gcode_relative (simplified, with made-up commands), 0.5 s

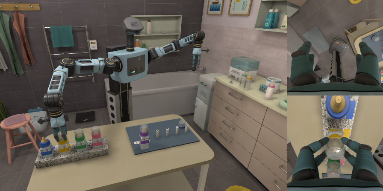R 235 -698 145, 0 0 -100, -89 46 0, 27, tips 18 -21 131, 19 22 130, -19 23 131, -19 -23 131. L 427 365 369, 0 0 -100, 52 -86 0, 112, tips 19 66 131, 19 -66 131, -19 -66 131, -19 66 131. Base. Camera 1104 -968 757, -62 66 -42, 73 69 0

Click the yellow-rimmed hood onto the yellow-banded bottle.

T1 G91 G1 X-0.5 Y1.5 Z-11.5 A-0.1 B0.0 C0.0 S11.0
T1 M100 (thumb) 0.4 4.3 -1.4
T1 M100 (index) -1.0 -3.9 -1.0
T1 M100 (middle) 0.0 -4.4 -1.9
T1 M100 (ring) -1.0 5.0 -1.9
T2 G91 G1 X-0.3 Y2.2 Z-0.5
